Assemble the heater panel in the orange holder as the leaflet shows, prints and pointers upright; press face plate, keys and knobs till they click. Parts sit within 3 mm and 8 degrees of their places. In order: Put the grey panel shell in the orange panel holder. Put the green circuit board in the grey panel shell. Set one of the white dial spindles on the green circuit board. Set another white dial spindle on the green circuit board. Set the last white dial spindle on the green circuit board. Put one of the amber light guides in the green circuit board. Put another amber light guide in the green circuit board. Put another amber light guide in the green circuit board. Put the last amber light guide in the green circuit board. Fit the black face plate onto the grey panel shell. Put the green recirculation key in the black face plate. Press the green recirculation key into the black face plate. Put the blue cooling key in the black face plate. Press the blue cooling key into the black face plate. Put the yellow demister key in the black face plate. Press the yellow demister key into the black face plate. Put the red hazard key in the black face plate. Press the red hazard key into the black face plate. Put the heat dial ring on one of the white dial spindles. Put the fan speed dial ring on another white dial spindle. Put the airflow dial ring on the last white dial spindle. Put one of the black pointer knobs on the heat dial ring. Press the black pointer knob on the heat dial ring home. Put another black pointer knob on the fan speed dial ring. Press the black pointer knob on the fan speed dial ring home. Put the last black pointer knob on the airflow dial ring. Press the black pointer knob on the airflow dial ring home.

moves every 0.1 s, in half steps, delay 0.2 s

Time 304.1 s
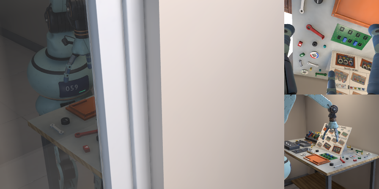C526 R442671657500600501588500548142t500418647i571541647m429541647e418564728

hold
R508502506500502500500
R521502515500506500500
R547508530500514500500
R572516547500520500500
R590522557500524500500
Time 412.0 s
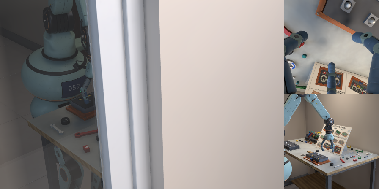C526 R451699664500600502578499562087t500443646i544525647m458524647e426571719

R506500432t500509500i489494500m510494500
R506502432498504500500t500512500i489494500m510494500
R506502432498506500500t500512500i489494500m509495500
R506502432t500512500i495497500m504498500
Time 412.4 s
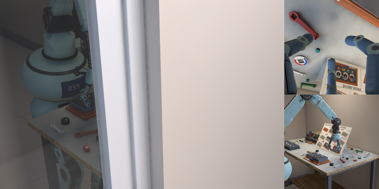C526 R452699649500600502580499560061t500454646i531518647m470517647e428578710

R506502430498504500500t500512500i496498500m503498500
R506504430498504500500t500503500i498499499
R506504432500504500500t500502499i492496498m507496498
R506506432500504500500t500505500i499499500m501500500
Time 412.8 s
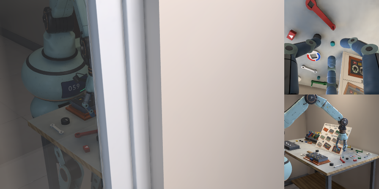C526 R454699634500600502582499557040t500470647i524514647m477513647e429586701

R506508432498504500500t500504499i498498499m503499499
R506508432498504500500t500506499i495497498m506497498
R506508434498504500500t500500501i500501500m499500500
R506512434498504500500t500502500i497499499m502498499
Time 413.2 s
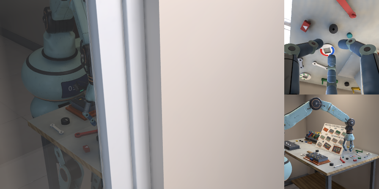C526 R456701619500600502584499555032t500473646i520511646m480512646e430597692

R506514432498504500500t500500501i505503502m495503502
R506516432498504498500
R506520438i504502501
R504520456500502500500
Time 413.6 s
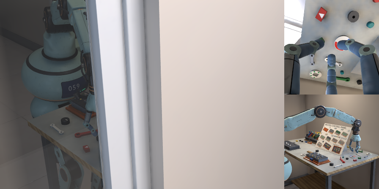C526 R457703604500600502585500552031t500475646i519512646m480511646e431612684

R501518476
R500510488498502500500
hold
hold
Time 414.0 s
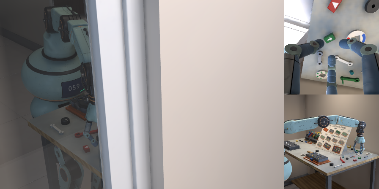C526 R458707596500600502586499551035t500475647i522513646m478513647e431632677

hold
hold
hold
hold
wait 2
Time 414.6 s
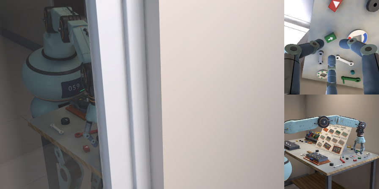C526 R458707596500600501586500551035t500475647i522513646m478513647e431633677

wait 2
R500514502
R500530502
R500542502
R498548502
R498540500
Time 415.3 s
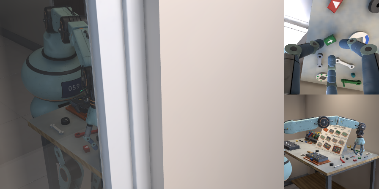C526 R458712596500600501586499551035t500475647i522513646m478513647e431633677

R500528500
R500512500
R500502500
hold
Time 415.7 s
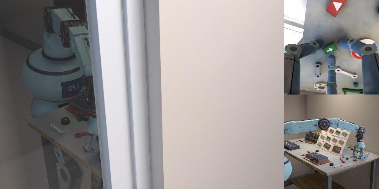C526 R458719596500600501586499551035t500475647i522513646m478513647e431637676

Rt500505500i496498500m505497500
hold
Rt500505500i496498500m505497500
Rt500505500i496498500m505497500
Rt500505500i496498500m505497500
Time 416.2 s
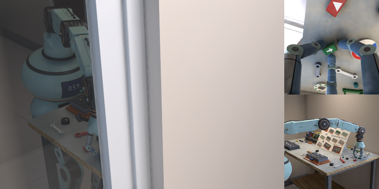C526 R458719596500600501586500551028t500478647i520512646m481511647e431637676

Rt500505500i496497500m505497500
Rt500500499i496497500m501499499
Rt500500499i498499500
Rt500505498i496498498m506496497
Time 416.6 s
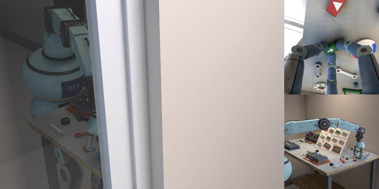C526 R458719596500600501586500551019t500483647i515509647m485509648e431637676

Rt500509497i494497496m510494495
Rt500507498i496497497m508495497
Ri496497498
Rm507494497
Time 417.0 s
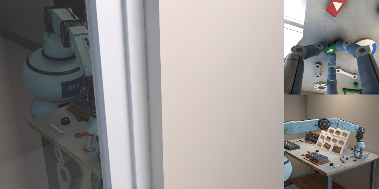C526 R458719596500600501586500551017t500484647i514508646m486509647e431637676

hold
hold
R500484500
R498466502500502500500
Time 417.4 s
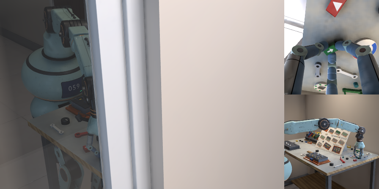C526 R458719596500600501586500551017t500484647i515508646m487509647e431637676

R494446510500514500500
R485434521500530500500
R477440535500548500500i494498497m507493496
R470458547500562500500t500507497i493497497
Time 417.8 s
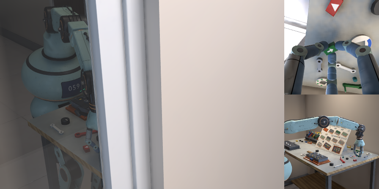C526 R457712597500600501588500547017t500484647i515508646m487509647e431630677

R466470553502570500500m508492496
R464480553502572500500t500508497i493496497m509492495
R464486551500574500500
R466488551502574500500
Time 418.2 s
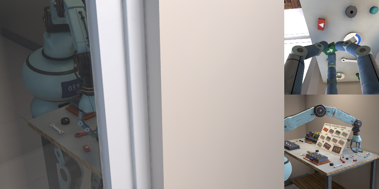C526 R451702606500600501600500505016t500484647i514508646m486508647e428608684

R466490553502574500500
R464492553502574502500
R464494553502572500500
R464496551502572500500
